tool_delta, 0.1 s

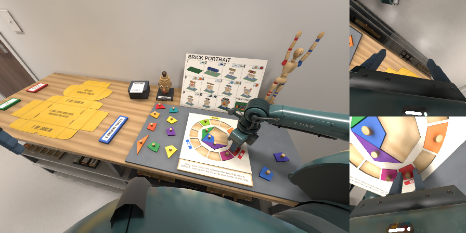R 257 482 301, 2 100 0, 82 -1 58, 28. L -455 292 162, 0 100 0, -97 0 -24, 110. Base. Camera 534, 0 71 71, 100 0 0

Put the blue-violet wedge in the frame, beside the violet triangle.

R498503488 L500500500
